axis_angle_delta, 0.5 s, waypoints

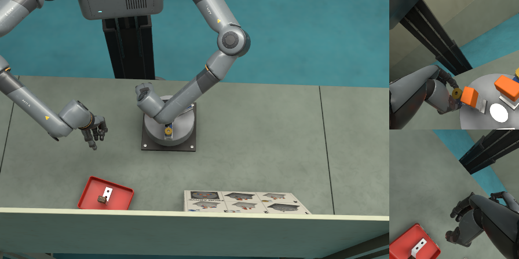R 508 -150 207, 52 8 -85, -83 27 -48, 33, tips 16 22 123, 26 72 125, 6 72 124, -13 41 66. L 343 55 148, 0 1 -100, 99 16 0, 12, tips 16 -27 124, 25 -68 126, 6 -44 75, -13 -40 66. Camera 1108 42 1641, -38 10 -92, 15 99 5

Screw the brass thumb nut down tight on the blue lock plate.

right position: 0.0 0.0 0.0; gripper: 3.3; thumb: 0.0 0.0 0.0; index: 0.0 0.0 0.0; ring: 0.0 0.0 0.0
left position: -0.1 0.1 -0.1; rotation: -0.01 0.00 -1.00 21.8; gripper: 0.0; thumb: 0.2 -1.7 -0.5; index: -0.2 1.9 -0.6; middle: 0.0 0.0 -0.5; ring: 0.0 0.0 -0.4
